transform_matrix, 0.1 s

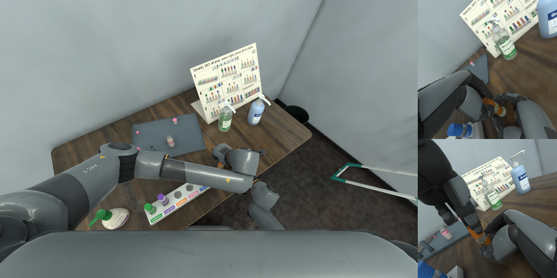R 422 -64 39, 24 88 -40, 97 -26 1, 21, tips 16 27 124, 25 66 125, 6 64 125, -14 43 56. L 425 -62 90, -1 2 -100, -83 -56 -1, 13, tips 17 -33 123, 25 -60 124, 6 -65 124, -13 -40 62. Base. Head 0 57. Camera 120 -1 727, 55 0 -84, 0 -100 0
right matrix: 0.096 0.966 0.239 0.422 0.388 -0.258 0.885 -0.064 0.917 0.008 -0.400 0.039; gripper: 0.021; thumb: 0.016 0.027 0.124; index: 0.025 0.066 0.125; middle: 0.006 0.064 0.125; ring: -0.014 0.043 0.056
left matrix: 0.556 -0.831 -0.008 0.425 -0.831 -0.556 0.023 -0.062 -0.024 -0.006 -1.000 0.090; gripper: 0.013; thumb: 0.017 -0.033 0.123; index: 0.025 -0.060 0.124; middle: 0.006 -0.065 0.124; ring: -0.013 -0.040 0.062
base: 0.000 0.000 0.000
head: -0.002 0.994

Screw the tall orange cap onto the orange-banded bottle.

right matrix: 0.095 0.967 0.237 0.422 0.389 -0.255 0.885 -0.064 0.916 0.008 -0.400 0.039; gripper: 0.007; thumb: 0.022 0.064 0.108; index: 0.023 0.045 0.118; middle: 0.006 0.046 0.116; ring: -0.013 0.043 0.056
left matrix: 0.191 -0.982 0.000 0.424 -0.982 -0.191 0.016 -0.062 -0.016 -0.003 -1.000 0.090; gripper: 0.000; thumb: 0.019 -0.056 0.114; index: 0.024 -0.048 0.119; middle: 0.006 -0.052 0.119; ring: -0.013 -0.040 0.059
